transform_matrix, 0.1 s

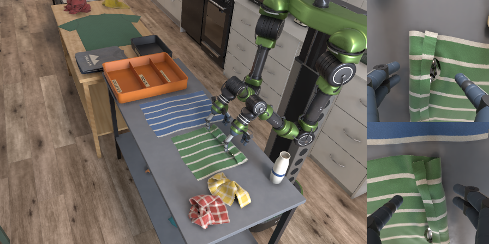R 453 -26 74, -1 0 -100, -100 0 1, 81, tips 0 -50 145, 12 49 147, -12 48 147. L 446 137 73, -1 0 -100, 100 7 0, 89, tips 0 54 146, 12 -53 146, -12 -53 147. Base. Camera 1150 924 1083, -35 -67 -65, -90 42 5
right matrix: 0.002 -1.000 -0.008 0.453 -1.000 -0.002 -0.001 -0.026 0.001 0.008 -1.000 0.074; gripper: 0.081; thumb: 0.000 -0.050 0.145; index: 0.012 0.049 0.147; middle: -0.012 0.048 0.147
left matrix: -0.067 0.998 -0.005 0.446 0.998 0.067 0.003 0.137 0.003 -0.005 -1.000 0.073; gripper: 0.089; thumb: 0.000 0.054 0.146; index: 0.012 -0.053 0.146; middle: -0.012 -0.053 0.147
base: 0.000 0.000 0.000

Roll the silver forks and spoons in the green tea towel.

right matrix: 0.009 -1.000 -0.004 0.445 -1.000 -0.009 0.000 -0.021 0.000 0.004 -1.000 0.063; gripper: 0.082; middle: -0.012 0.049 0.147
left matrix: -0.060 0.998 0.001 0.436 0.998 0.060 0.003 0.132 0.003 0.001 -1.000 0.062; gripper: 0.090; middle: -0.012 -0.053 0.146
